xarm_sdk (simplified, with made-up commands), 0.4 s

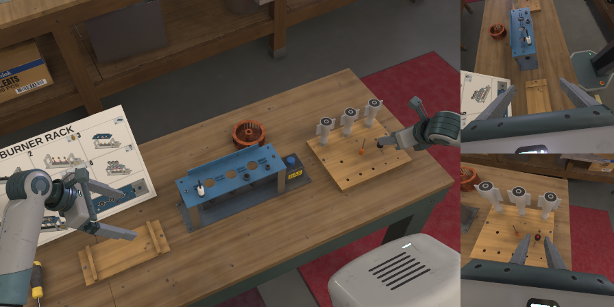R 608 -498 87, 61 1 -79, 1 -100 0, 38. L 633 296 197, 0 -56 -83, -100 0 0, 120. Base. Camera -32 235 1162, 58 -21 -78, -41 -91 -6
right.set_servo_cartesian([608.0, -498.0, 87.2, -179.8, -37.6, 0.3])
right.set_gripper_position(250)
left.set_servo_cartesian([632.6, 295.8, 196.9, 179.8, -34.0, -89.9])
left.set_gripper_position(795)
base.move(0.0, 0.0, 0.0)

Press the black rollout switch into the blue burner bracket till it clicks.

right.set_servo_cartesian([608.3, -502.8, 73.6, -180.0, -37.9, 0.1])
left.set_servo_cartesian([632.5, 295.8, 196.9, 179.8, -34.1, -89.9])
base.move(0.1, 0.0, 0.0)
